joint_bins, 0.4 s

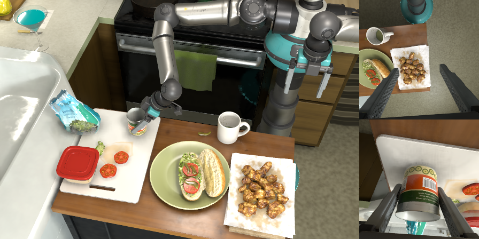R joints 53 86 -79 106 -135 80 -62, 307 -534 967, 5 -58 -81, 100 8 0, 67. L joints 123 19 -90 94 -58 98 -102, 339 -6 1271, 0 0 -100, 0 100 0, 80. Torso joints 350. Camera 1204 -187 2106, -63 -13 -76, -20 98 0

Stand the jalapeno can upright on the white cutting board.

127 127 127 126 127 126 129 195 128 128 128 128 128 128 128 255 128
